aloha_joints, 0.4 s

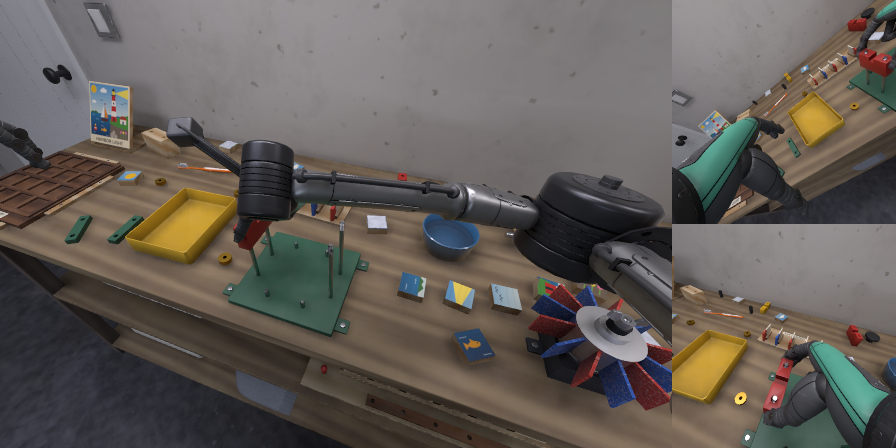R joints 84 21 -80 110 36 -89 120, 508 80 139, 22 45 -87, 90 -44 0, 78, tips 15 2 125, 23 94 126, 6 95 125, -10 43 56, -22 42 50. L joints 83 82 -54 96 97 -77 -11, 500 405 240, -1 1 -100, -90 43 1, 96, tips 15 12 123, 23 -106 124, 6 -106 125, -10 -40 66, -21 -39 60. Torso joints 252. Base. Head -7 36. Camera 138 -11 451, 73 -10 -67, -12 -99 1
[1.446, 1.425, -0.943, 1.677, 1.700, -1.336, -0.194, 1.00, 0.015, 0.012, 0.123, 0.023, -0.106, 0.124, 0.006, -0.106, 0.125, -0.010, -0.040, 0.066, -0.021, -0.039, 0.060, 1.474, 0.358, -1.398, 1.912, 0.624, -1.554, 2.096, 0.81, 0.015, 0.002, 0.125, 0.023, 0.094, 0.126, 0.006, 0.095, 0.125, -0.010, 0.043, 0.056, -0.022, 0.042, 0.050, 0.252, 0.000, 0.000, 0.000, -0.121, 0.621]

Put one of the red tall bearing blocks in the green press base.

[1.445, 1.427, -0.944, 1.678, 1.700, -1.334, -0.194, 1.00, 0.015, 0.012, 0.123, 0.023, -0.106, 0.124, 0.005, -0.106, 0.125, -0.010, -0.040, 0.066, -0.021, -0.039, 0.060, 1.393, 0.366, -1.509, 1.884, 0.506, -1.459, 2.163, 0.66, 0.017, 0.038, 0.122, 0.022, 0.074, 0.127, 0.005, 0.077, 0.123, -0.010, 0.043, 0.056, -0.022, 0.042, 0.050, 0.252, 0.000, 0.000, 0.000, -0.123, 0.621]
